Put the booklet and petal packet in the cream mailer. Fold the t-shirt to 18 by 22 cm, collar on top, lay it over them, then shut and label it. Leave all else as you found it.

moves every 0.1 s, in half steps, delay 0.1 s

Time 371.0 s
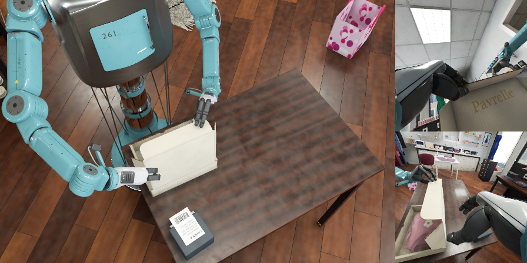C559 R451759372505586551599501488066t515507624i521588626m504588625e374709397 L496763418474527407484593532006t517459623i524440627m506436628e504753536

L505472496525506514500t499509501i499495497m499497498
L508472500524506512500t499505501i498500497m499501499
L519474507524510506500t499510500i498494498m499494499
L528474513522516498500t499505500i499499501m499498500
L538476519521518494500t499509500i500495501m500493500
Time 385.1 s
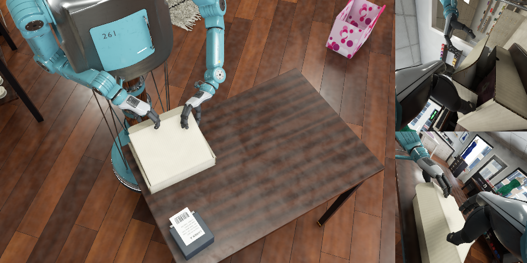C559 R448788437518598489589479458066t515506624i521587625m504587625e356755488 L487806445486570430556564552068t515495624i521411625m504414625e509747548

R529516517508508508500e527508484
R526522512508506506500e521508480
R519524509506504507500e515506477
R512524505504504505500e507504479
R505520503503502503500e499504482
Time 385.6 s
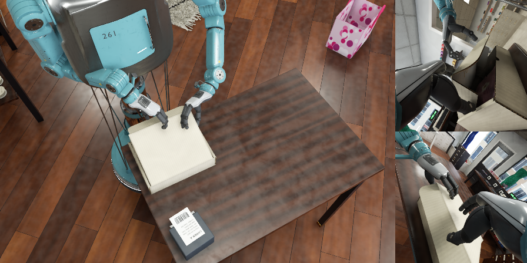C559 R454793441510599494587489452065t515506624i521587625m504587625e362757484 L487806445486570430556564552068t515495624i521411625m504414625e509747548

R501518502e493502483
R500514500e491502484
R500510500e491502482
R500506500e491502484
Re495500489
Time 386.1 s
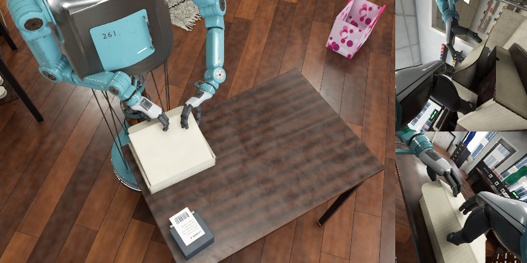C559 R454797441509599495587490451065t515506624i521587625m504587625e361758480 L487806445486570430556564552068t515495624i521411625m504414625e509747548

hold
R500502500
hold
hold
R498502501t500501500e495500495 L502498501
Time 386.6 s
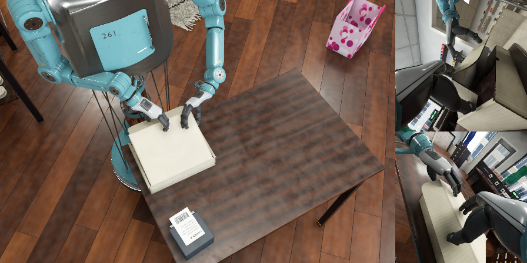C559 R454797441509599495587490451065t516506624i521587625m504587625e361758478 L487806445486570430556564552068t515495624i521411625m504414625e509747548

R499504502499500498500e489500489 L502496501
R499504502497498497500t499501501e483500484 L507490502i500501500m500499500
R499506502497498497500e483500482 L509486502m500498500
R499506502499498496500e485500481 L510482499
R498506501499498496500e487500483 L512480497504500499500t500497500i500502500m500501500
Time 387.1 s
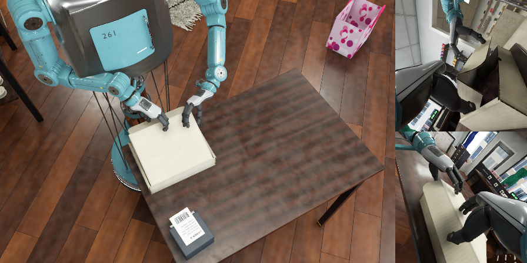C559 R454798441511599494587488452064t515507625i521587625m504587625e358758475 L488804445486570430556564552068t515495624i521412625m504413625e511746549

Ri500499500e491500488 L513476488510498497500t500493500i500504500m500503500
Rt500506500i500495500m500497500 L515476477515494496500t500497500i500502500m500502500
Rt501512499i500491500m500495500 L517476464519494495500t500495500i500505500m500505500
Rt501516498i500489499m500494499 L521478457521494494500t500492500i500506500m500503500
Rt500512499i500493500m500497500 L523484456521494494500t500498500i500502500m500502500
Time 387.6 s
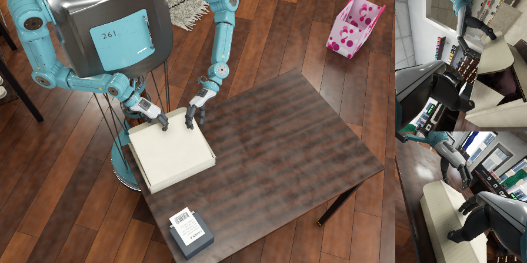C559 R454799442512599494587486453055t516513625i521582625m504584625e356758473 L493798440491578438556555562058t515490624i521416625m504416625e520741546

Rt499503500i500499500m500500499 L520492459519494495500t500496500i501505500m500505500
Rt499497500i500504500m500502500 L516498458515494496500t500496500i501505500
Rt499494500i500505500m500503500 L509502456514496496500t500496500i500505500m500507500
Rt499490500i500505500m500501501 L504506453514496496500t500496500i500505500m500505500
R500500500t499488500i500506500m500503501 L501508452514496496500t500496500i500505500m500505500
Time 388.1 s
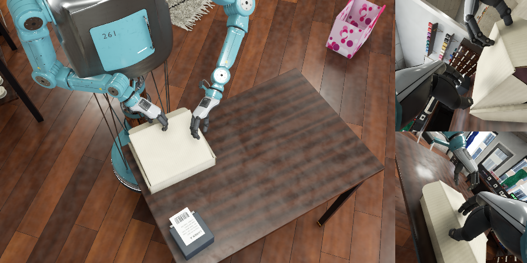C559 R454799441512599494587486453052t516515624i521581625m504584625e356758473 L497797429497587451555543572045t515483624i521424625m504423625e534731529

Rt499492500 L497510449514496496500i500505500m500505500
Rt500497500 L493510450514496496500t500494500i500505500m500505500
L490512449514496496500t500496500i500505500m500505500
L491514451514496496500t500494500i500505500m500505500
Rt500501500 L489514451514496496500i500505500m500505500
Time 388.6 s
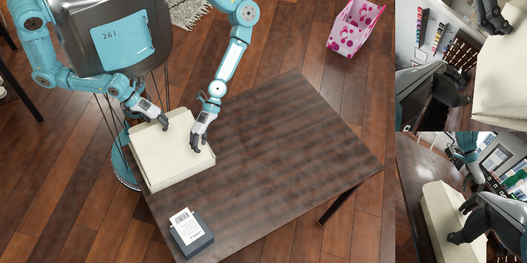C559 R454799441512599494587486453064t515506624i521586625m504586626e356758473 L496801416502592462553532579031t515477624i521431625m504431625e536725508

L489514453514496496500t500494500i500505500m500505500
L489514453512498497500i500505500m500505500
L489514453510498497500t500496500i500505500m500505500
L487516454508498498500t500496500i500505500m500505500
L487518452508498498500t500496500i500505500m500505500
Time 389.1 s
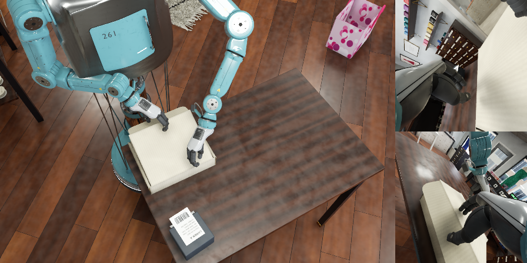C559 R454799441512599494587486453064t515507624i521586625m504586626e356758473 L493805404505596471551522583017t516471624i521439625m504438625e530720489

L485520452508498498500t500495500m500504500
L483522453507496496500t499495500i500504500m500504500
L483524459505496496500t499495500
L485526467506498498500t500496499i500503499m500502499
L487528476506498498500t501487496i499509497m500505498
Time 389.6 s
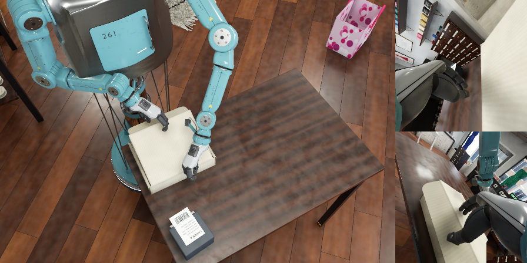C559 R454799441512599494587486453064t515507624i521586625m504586626e356758473 L489811392508597478550516585004t515464625i521444626m504444625e517719474

L489526484506498498500t500496500i500505500m500505500
L490526494i500502501
L492524500t500499501i500502500m500502501
L493522504t501495498i500505498m500502499
Rt500501501 L495518505t502482493i499513495m500506497
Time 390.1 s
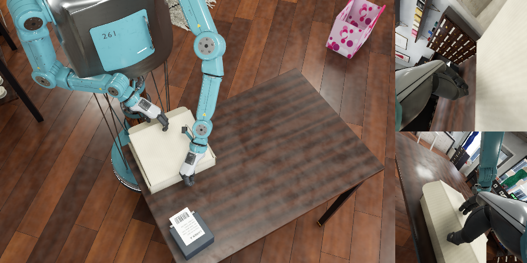C559 R454799441512599494587486453064t515507624i521586625m504586626e356758473 L487818390509598481549512586000t515460625i521449625m504449625e506723469

L497514503t503479491i498515494m500507497
L498508501t502488496i499509497m500503499
Rt500501500 L500504500t501498499i500503499m500499500
Lt502499499i503502499m501499500
Lt501499499
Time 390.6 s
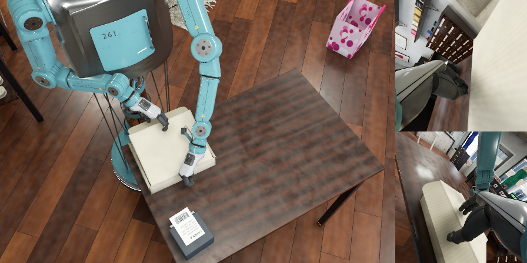C559 R454799441512599494587486453063t515507625i521586625m504586626e356758473 L486820390509598481549512586000t514458624i521449626m504451624e503726470

hold
hold
R500500500500498500500t500501499 L501500502
Re498500484 L502502506
R502500499 L500502506
Rt500499500 L496500507
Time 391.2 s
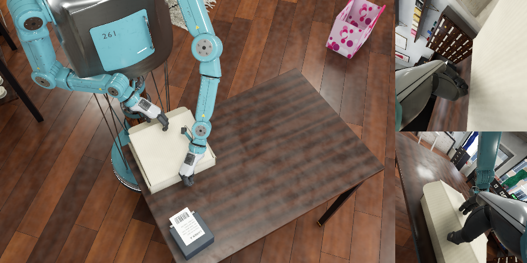C559 R454799442512599494588486454063t515508624i521586625m504586626e356758471 L486820391509598481549512586000t514458623i521449625m505450624e504726470

L494498508
R500500500 L496500509
R500500500498500499500 L496502509
R500502500497500497500 L496500509
R498502501496500495500 L496498507
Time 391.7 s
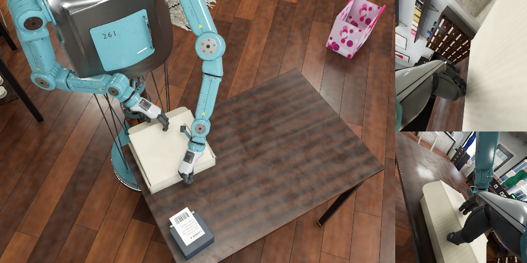C559 R454799441513599493587486454064t515507624i521586625m504586626e356758471 L485821393509598481549512586000t514458623i521449625m505450624e506726472

R498504499496500495500 L499500504
R499504498496500493500
R499504498496500493500
R499504498498500492500
R499504498496500493500t499501500
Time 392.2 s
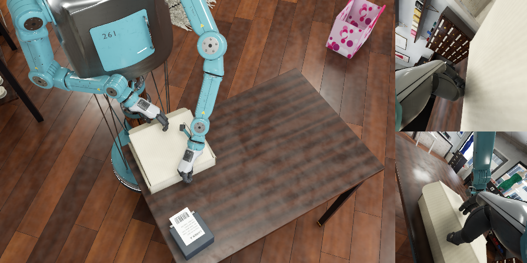C559 R454799441518598490587480454064t515506624i521586625m504586626e353757472 L485820394509598481549512586000t514458623i521449625m505450624e508726472

R499504496496498493500
R499504496496498493500t499502501
R501504496496500493500
R501504496496500493500
R501506496496500493500t498503500
